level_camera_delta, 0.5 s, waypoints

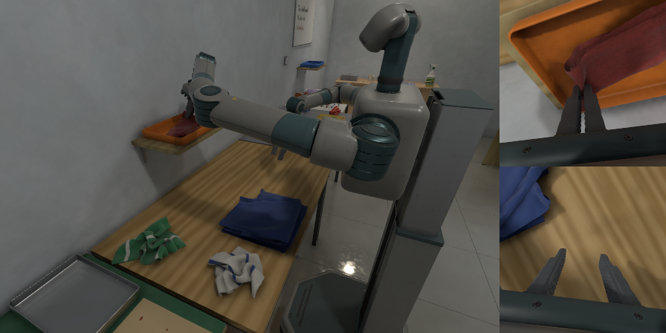R 134 568 1166, -31 94 -14, -42 0 91, 58. L -276 346 1125, -40 87 28, -57 0 -82, 6. Base. Camera 1479, 0 48 88, 100 1 0

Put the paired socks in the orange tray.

R500500500 L503511515497508496498 B500500500
